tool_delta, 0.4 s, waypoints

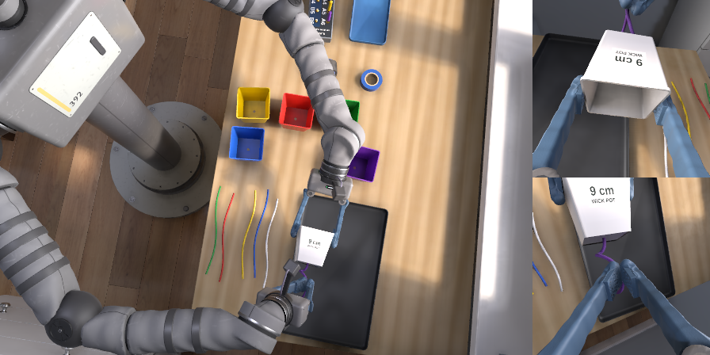R 88 1011 -89, 42 88 21, 90 -38 -24, 0. L 116 1067 28, -22 49 -84, -97 1 26, 83. Camera 1211, 0 99 16, 100 0 0

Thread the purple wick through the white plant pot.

R500500501500500500500 L498500496502503499491
